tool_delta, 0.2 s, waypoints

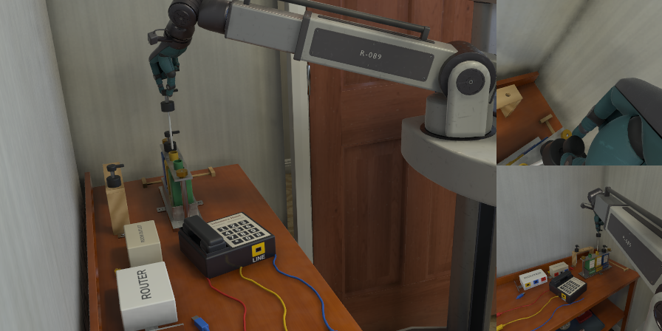R -228 343 1403, 1 100 1, -63 0 78, 2, tips 15 32 122, 16 64 122, 7 33 70, -7 29 65, -16 31 56. Base. Camera 666, -2 37 93, 100 7 0

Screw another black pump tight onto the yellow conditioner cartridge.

R499501515503499500498t503516494i502487497m500500500r499500498l501500500 B500500500
